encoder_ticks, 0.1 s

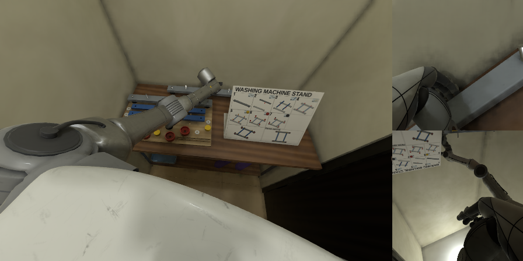R joints -59 13 -19 94 -10 101 -120, 81 -291 192, 44 -35 82, 52 85 9, 104, tips 9 -10 133, 25 112 135, 7 113 135, -11 113 131. L joints 50 10 -26 36 5 -49 46, 838 233 34, 1 1 -100, -96 -27 -1, 59, tips 12 -13 133, 25 -89 135, 7 -89 136, -11 -89 131. Torso joints 855. Base. Camera 116 26 718, 49 20 -85, 38 -93 0
1382,2191,1837,3113,1931,3195,680,104,9,-10,133,25,112,135,7,113,135,-11,113,131,2617,2167,1754,2452,2106,1486,2571,59,12,-13,133,25,-89,135,7,-89,136,-11,-89,131,855,0,0,2048

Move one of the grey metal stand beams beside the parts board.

1382,2191,1837,3113,1931,3195,680,104,9,-10,133,25,112,135,7,113,135,-11,113,131,2615,2169,1755,2458,2106,1483,2570,59,12,-13,133,25,-89,135,7,-89,136,-11,-90,131,855,0,0,2048
